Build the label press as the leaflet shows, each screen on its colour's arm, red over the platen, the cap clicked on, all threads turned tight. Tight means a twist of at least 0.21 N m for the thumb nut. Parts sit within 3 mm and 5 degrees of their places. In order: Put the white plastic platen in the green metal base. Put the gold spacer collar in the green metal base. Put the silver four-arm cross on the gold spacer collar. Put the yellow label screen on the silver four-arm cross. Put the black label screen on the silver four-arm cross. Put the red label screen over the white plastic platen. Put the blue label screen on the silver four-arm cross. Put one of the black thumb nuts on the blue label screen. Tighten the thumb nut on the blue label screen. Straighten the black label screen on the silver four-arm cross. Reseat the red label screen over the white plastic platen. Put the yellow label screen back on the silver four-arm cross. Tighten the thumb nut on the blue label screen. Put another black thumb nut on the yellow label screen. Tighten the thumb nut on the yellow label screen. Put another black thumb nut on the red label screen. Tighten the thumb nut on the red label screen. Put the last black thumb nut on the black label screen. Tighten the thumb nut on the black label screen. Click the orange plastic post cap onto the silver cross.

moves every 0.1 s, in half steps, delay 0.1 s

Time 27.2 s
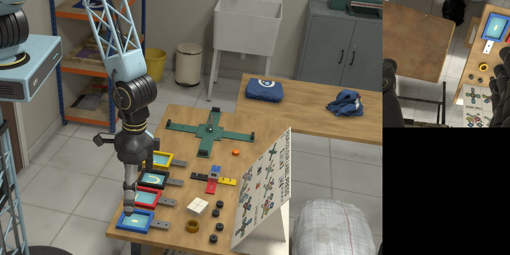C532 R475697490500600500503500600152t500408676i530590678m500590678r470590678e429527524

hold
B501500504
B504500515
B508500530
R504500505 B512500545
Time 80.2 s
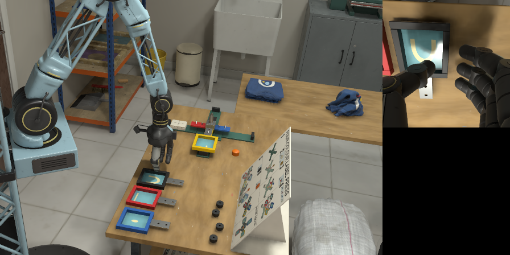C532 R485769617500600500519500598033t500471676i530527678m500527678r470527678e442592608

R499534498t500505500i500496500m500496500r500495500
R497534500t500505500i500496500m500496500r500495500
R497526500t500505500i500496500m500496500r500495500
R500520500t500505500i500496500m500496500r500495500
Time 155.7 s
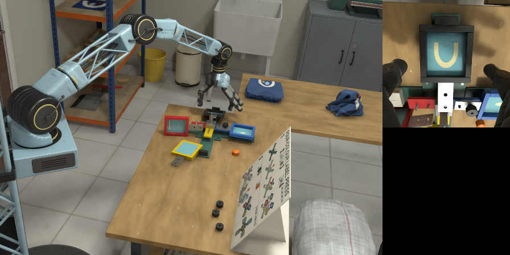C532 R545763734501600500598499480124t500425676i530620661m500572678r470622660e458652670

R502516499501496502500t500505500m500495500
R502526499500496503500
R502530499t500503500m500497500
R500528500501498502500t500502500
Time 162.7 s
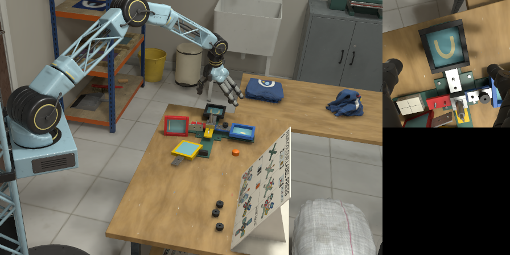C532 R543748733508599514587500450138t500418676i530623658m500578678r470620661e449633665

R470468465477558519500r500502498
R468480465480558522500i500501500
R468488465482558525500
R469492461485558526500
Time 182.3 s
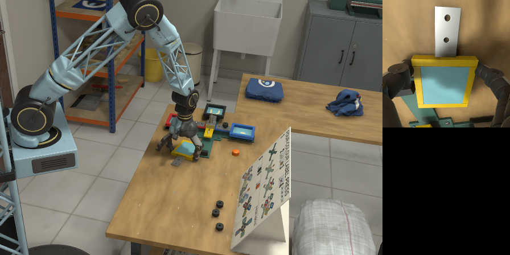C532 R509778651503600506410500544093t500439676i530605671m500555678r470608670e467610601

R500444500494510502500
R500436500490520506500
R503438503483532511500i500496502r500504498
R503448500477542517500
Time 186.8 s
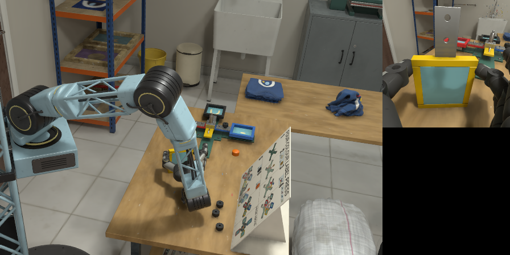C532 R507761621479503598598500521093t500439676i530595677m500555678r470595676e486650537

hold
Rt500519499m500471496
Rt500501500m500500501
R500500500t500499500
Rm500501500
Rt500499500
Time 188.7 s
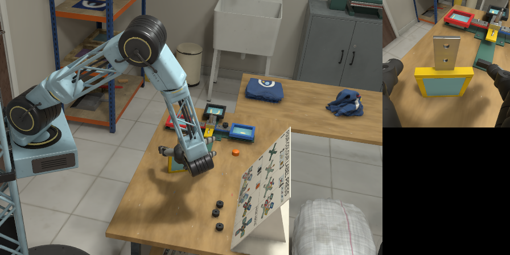C532 R507752622481544588598499522136t500418676i530624657m500577678r470623658e474619553

R498486507447498487500r500503497
R498486510444498487500r500503497
R496488511443498485500e422428587
R496490511443498485500e425440569
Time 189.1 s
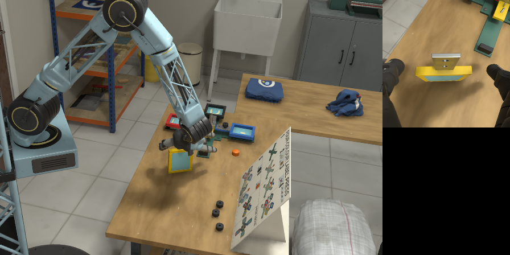C532 R507751623486575565597498522134t500420676i530624657m500577678r470623659e459601571

R496494511446498485500e436454557
R498496510449500486500e447466558
R498498513453500487500e456474563
R498498513457498489500e466484565
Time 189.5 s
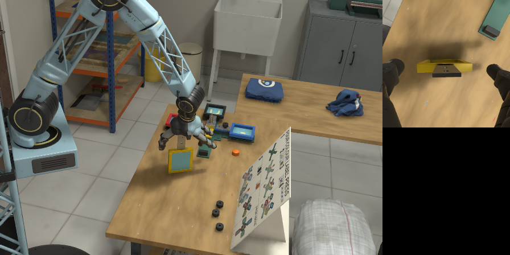C532 R507750624495594533597497523134t500420676i530624657m500577678r470622659e446591584

R498500513461498491500e473490567
R498502510463500490500e477494569
R498502510464500491500e481498571
R496504511462498493500e486504570
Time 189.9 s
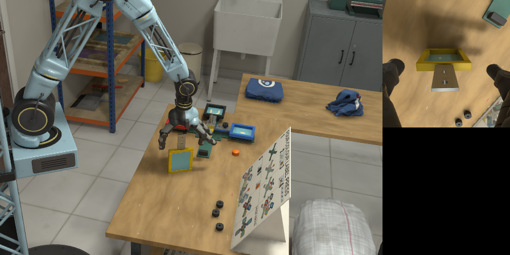C532 R506750625502600507597497524134t500420676i530624657m500577678r470622659e440588597

R498506510462498493500e488510570
R495506510458500491500e492514575
R495506512454500489500e499520579
R496510514450498487500e510530583
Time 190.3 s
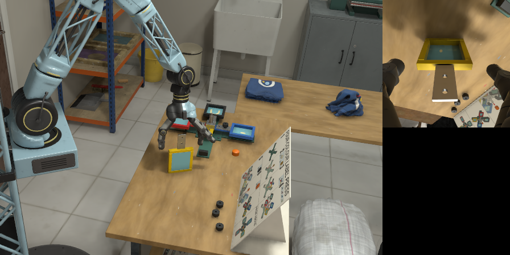C532 R506750627508598481597497525134t500420676i530624657m500577678r470622659e437590610

R496514514444498487500e520542588
R497514515443500485500e527554595
R496514517443500485500e524564606
R496514517446498485500
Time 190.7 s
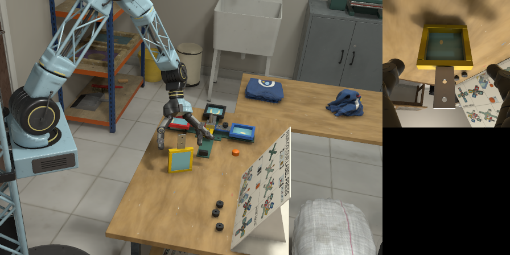C532 R505752629516583447596498526134t500420676i530624657m500578678r470622659e440597627

R494516515447498487500
R496518514450498487500
R498520513454500489500
R496522511457500489500
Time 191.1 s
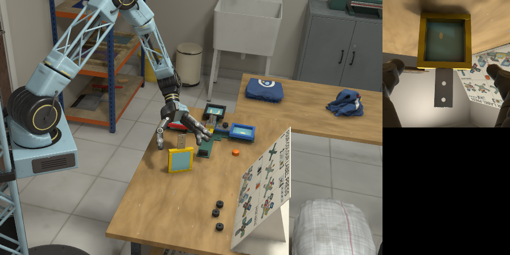C532 R504755632523558422596498528134t500420676i530624657m500578678r470622659e442612649

R495524510461500491500e496588592
R496522508468498493500e492576577
R497512505
R500504500493500498500
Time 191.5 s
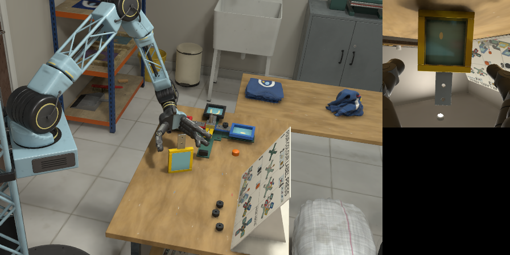C532 R504758634526537411596500528134t500420676i530624657m500578678r470622659e442628667

R500500497
hold
hold
R501504489t500501500m500499500r500502498
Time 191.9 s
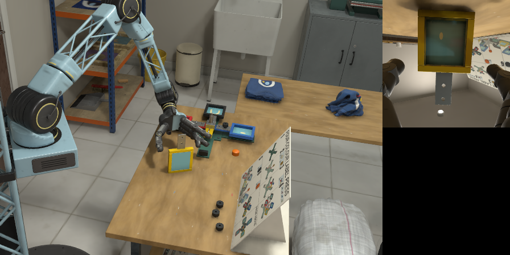C532 R504759634526535410596500528134t500420676i530624657m500578678r470622659e442631669

R503508482501500502500t500504500m500495500
R505510478t500507500m500492500
R503508476t500510500m500494500r500503497
R505508478m500494500
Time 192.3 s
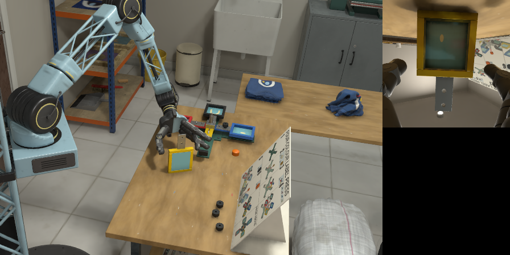C532 R504760630526536410596500528123t500425676i530624657m500572678r470621660e443631668

R506508479t500499501m500494501
R504506483t500509502i500496503m500476501r500501499
R504504489t500498500i500500499m500499500r500504496
R500502494t500502499i500501499
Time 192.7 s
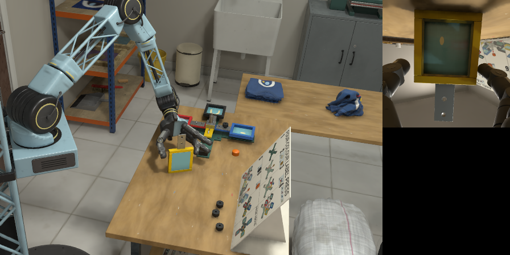C532 R505762626526536410596500528103t500431677i530622659m500557679r470620661e445632667

Rt500501498m500509499
R500500500t500501499m500504499
hold
Rm500501500
hold
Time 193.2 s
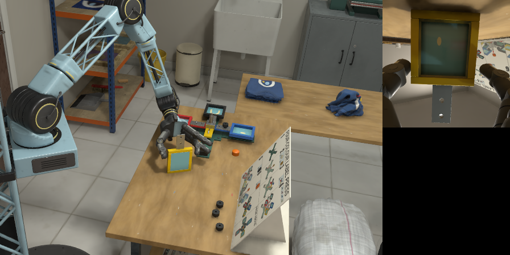C532 R506762626526536410596500528111t500432676i530624657m500566678r470620661e445632667

Rt500505500m500496500
Rt500508500m500492500
Rt500511500m500489500
Rt500510500m500489500
Rt500499500m500499500
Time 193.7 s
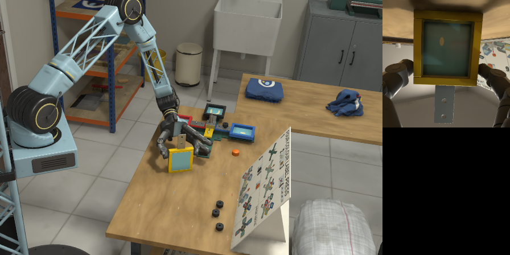C532 R505762626526536410596500528097t500439676i530624657m500559678r470620661e445632667

Rt500507500i500497503m500480499r500503497
Rt500521499i500493506m500461494r500499500
Rt500533497i500493506m500447488r500496503
Rt500534496i500492506m500450488r500494504
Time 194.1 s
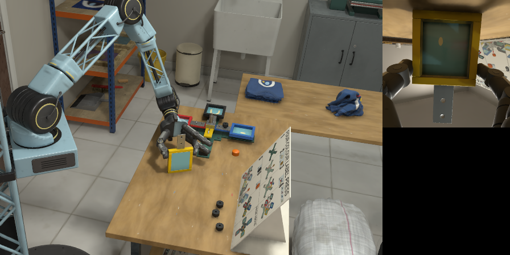C532 R505762626526536410596500528094t500438676i530620661m500555678r470616664e445632667

Rt500539495i500492506m500447486r500496503
Ri500492506r500498502
Ri500492505
Rt500537495i500492505m500448486r500500499
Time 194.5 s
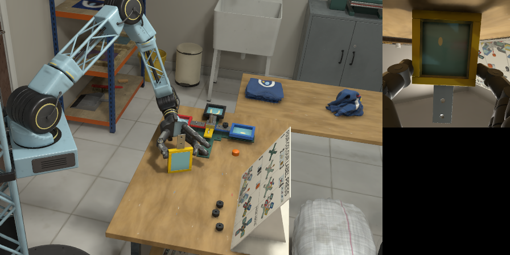C532 R505762626526536410596500528093t500438676i530611668m500554678r470609670e445632667

R500488500i500492505r500499500
R500468500i500492504r500496502
R500446500507498502500i500494503r500493504
R503432503515498506500
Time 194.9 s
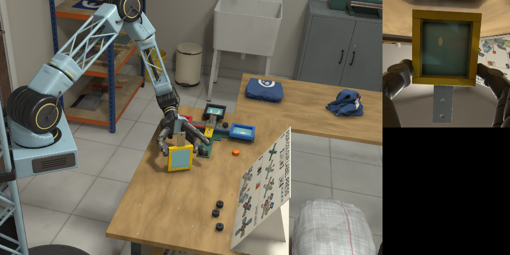C532 R505758626526536410596500528093t500438676i530601674m500554678r470606671e444629666

R508432512526496509500i500495502r500494503
R514446520536492512500
R519462526543486514500r500496502
R520476530543482516500r500496502
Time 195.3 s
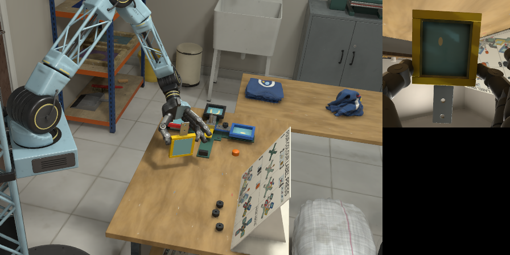C532 R508746629527556422594501533093t500438676i530596676m500554678r470599674e438611653

R521486532541476518500
R520494533541472520500
R520496530539470522500
R522498529536466522500
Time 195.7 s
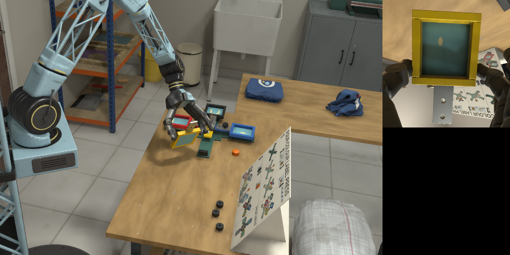C532 R512744637529579447587501550093t500438676i530595676m500554678r470596676e435598635

R520502527534464521500
R518502524529464522500
R518502521524466522500
R517504520521464522500e534500429
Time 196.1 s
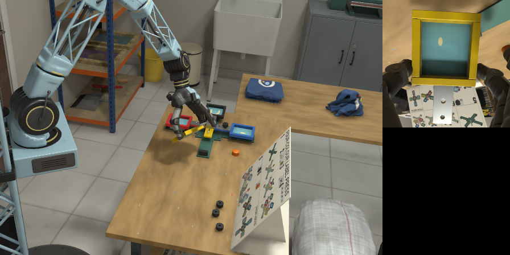C532 R516744643526592472571501570093t500438676i530595676m500554678r470596676e437592620

R515506521519464523500
R515504518518462524500
R517504520515460524500
R517508523513458525500
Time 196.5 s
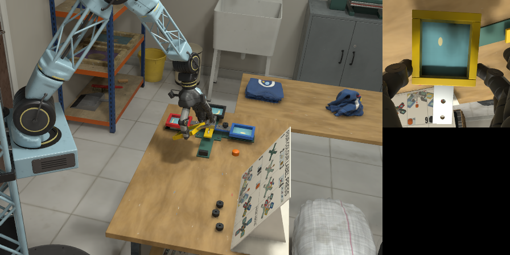C532 R519745648516598490549501587093t500438676i530595676m500554678r470596676e444593606

R519508526512452527500
R520510527509444529500
R522510529506438529500
R521510532503436529500
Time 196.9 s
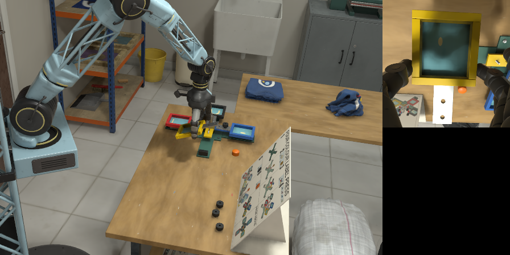C532 R522746654499600499514501599093t500438676i530595676m500554678r470596676e457600595

R521510534500434528500
R523512536496432527500
R521512537492428522500
R519512539491426518500
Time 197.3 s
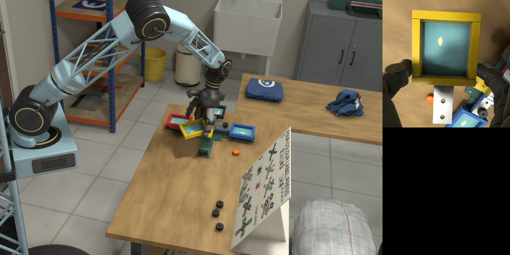C532 R527748661481598493465500594093t500438676i530595676m500554678r470596676e473614593

R519514539490424513500
R519520539489422512500e536564556
R517524538489422509500e528556555
R514530535491426505500
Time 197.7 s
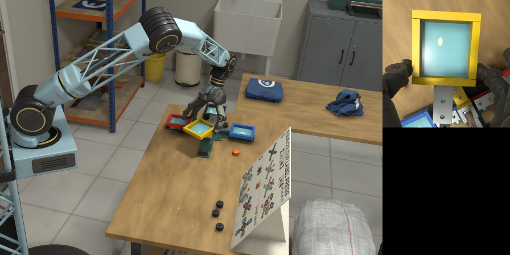C532 R531751668480595475420499560093t500438676i530595676m500554678r470596676e482628603

R512536527493436501500
R507542518496448498500
R503542510499468498500
R500540503
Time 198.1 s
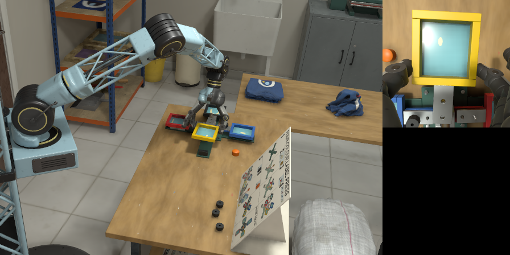C532 R533759673492593465402500521093t500438676i530595676m500554678r470596676e485636612

R500526500
R500510500
hold
hold
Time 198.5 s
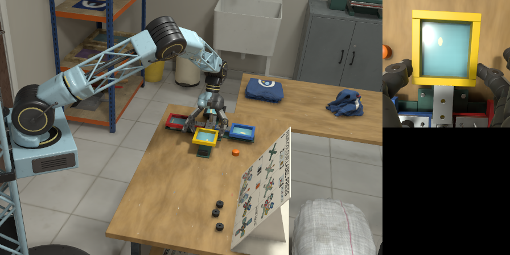C532 R533764673493593465402500519093t500438676i530595676m500554678r470596676e487639613

R500510500497500500500
R500520500
R500522500497498500500
R500514500
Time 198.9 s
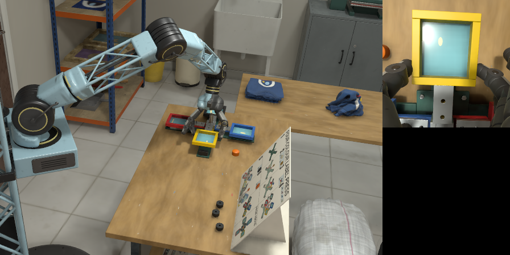C532 R533766673493593464402500519093t500438676i530595676m500554678r470596676e487640615

R500510500
R500510500
R502514499
R500514500
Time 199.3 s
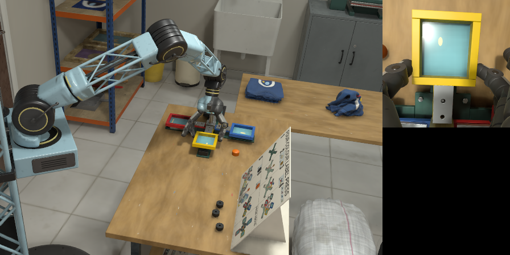C532 R533769673494593463402500518093t500438676i530595676m500554678r470596676e488642615

R500514500
R500514500
hold
hold
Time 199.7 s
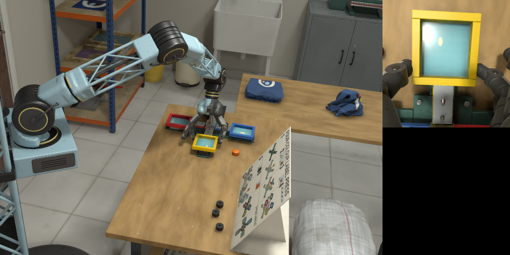C532 R534772673494593463402500518093t500438676i530595676m500554678r470596676e488644616

R499500498
hold
Rt500529498m500459492r500499500
Rt500510500m500485499
Rt500499500m500500501r500501500
Rm500501500r500501500
hold
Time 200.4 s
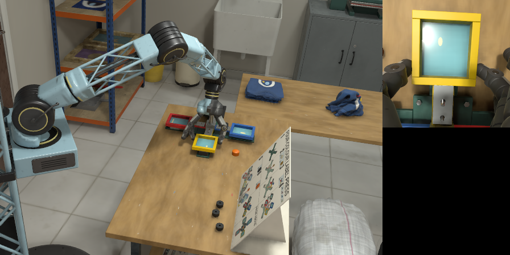C532 R533772673494593463402500518095t500437676i530595676m500556678r470595676e488644616

Rt500499500m500500499
R500498500t500498500m500502500
Rt500491500i500510495m500508500r500509495
R500496500t500487500i500517491m500514500r500516491
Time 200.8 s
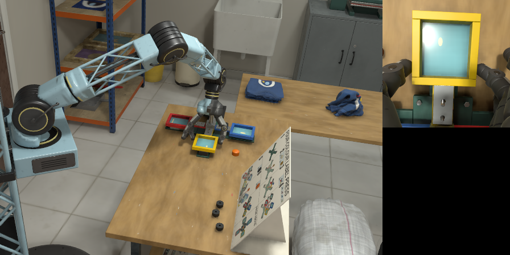C532 R533772673494593463402500518100t500435676i530595676m500558678r470596676e488644616

R500490500t500490500i500517490m500511500r500520487e502500493
R500482500t500495500i500516489m500506500r500516489
R500476500t500499500i500514490m500501500r500513490
R500470500t500501500i500510492r500509493
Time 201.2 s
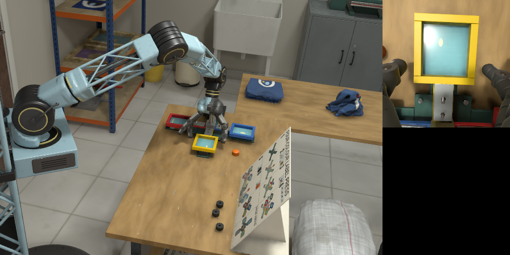C532 R534769673494593463402500518123t500424676i530616664m500570678r470617663e488643615

R500470500t500502500i500506495
R500474500t500503500
R500486500
Rt500503500
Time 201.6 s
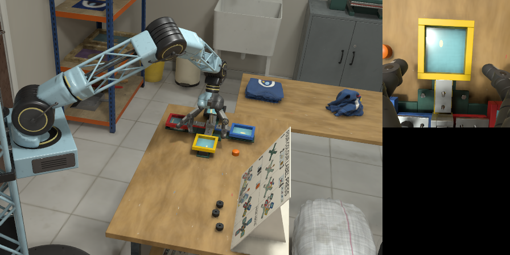C532 R533764673494593463402500518121t500426676i530624658m500570678r470624657e487640614

hold
hold
R500482500500506500500m500498500r500500499
R500464500500516500500t500504500m500494500
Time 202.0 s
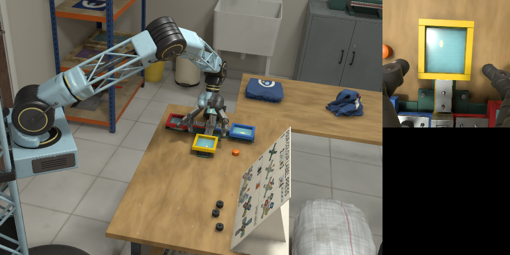C532 R533764673493593463402500519118t500428676i530624657m500570678r470624657e487640614

R503456500503534500500t500507500m500491500
R503460500504552499500t500510500m500489500
R506460500506566498500t500509500m500489500
R504458499505574496500t500507500m500489500
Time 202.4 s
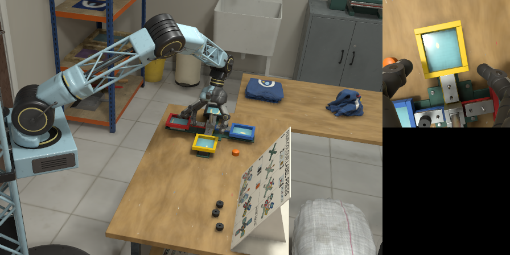C532 R534755673484594468411501546101t500435676i530624657m500560678r470619662e485637612

R506458500505578496500t500506500m500489500e497482471
R506462500505578496500t500507500m500489500e495480470
R508466504503576495500t500508500m500488500e491476474
R510468505502576493500t500509500m500488500
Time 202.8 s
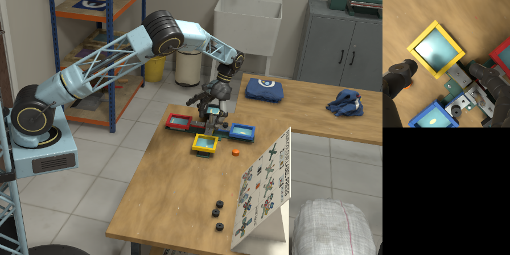C532 R535747674474595484450501586081t500442676i530624657m500546678r470619662e484632607

R509470508502578493500t500509500m500488500
R511472509502578493500t500509500m500488500
R513478512500578494500t500510500m500489500
R515484518500578494500t500511500m500495500
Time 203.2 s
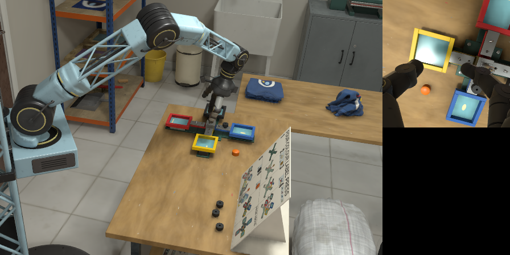C532 R537741676474597500504502600057t500452676i530624657m500532678r470619662e481626604

R517488520499576493500t500512500m500496500
R517492520498576494500t500512499
R517494520496578495500t500501500
R518498521496578495500t500508498i500497502m500486496r500504497
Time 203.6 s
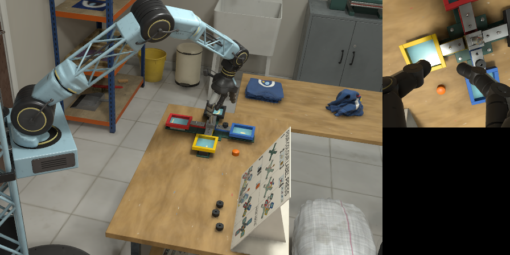C532 R540739681481597511557502582039t500465676i530624657m500527678r470619662e476620605

R517498523495578494500t500502500i500501499m500499500r500505495
R517500523495578494500t500505500m500502501
R517502523495576497500t500504501m500507502r500503497
R518502521493576498500t500507498i500498502m500491497r500499501
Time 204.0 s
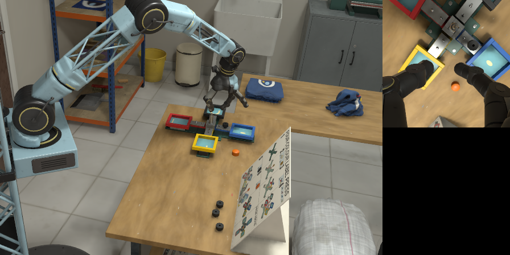C532 R545739686492598515593502537033t500468676i530624657m500524678r470623658e471616612

R518504521493578498500t500502500i500501500m500501500r500501499e481498545
R518506524494578500500
R518510524494578500500m500506502
R518510524493578501500i500499500
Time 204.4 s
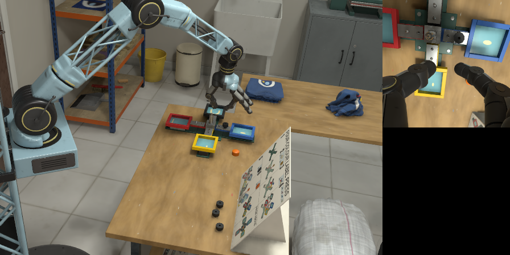C532 R549740690499599513598503481030t500471675i530625657m500524678r470624657e467616621

R516512526494576502500
R518514521494576502500i500502498m500501500
R517520520495578504500
R514526520495578504500
